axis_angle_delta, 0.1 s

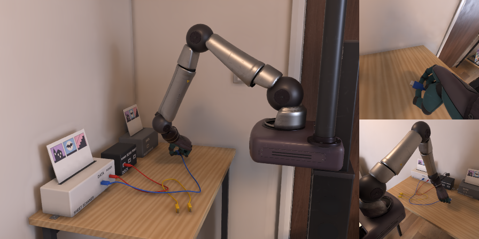R 497 -176 36, 31 -32 -90, -73 -68 -1, 4, tips 17 33 106, 18 61 107, 7 44 65, -9 40 58, -21 40 53. Base. Camera 8 1177 551, 33 -91 -24, -94 -33 -1

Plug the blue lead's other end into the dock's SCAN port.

position: 2.6 5.5 1.9; rotation: 0.11 0.23 0.97 21.1; gripper: 0.0; thumb: 0.1 1.0 -0.5; index: 0.2 -1.0 -0.5; middle: 0.0 0.0 -0.2; ring: 0.0 0.1 -0.1; little: 0.0 0.1 -0.2
base: 0.0 0.0 0.0
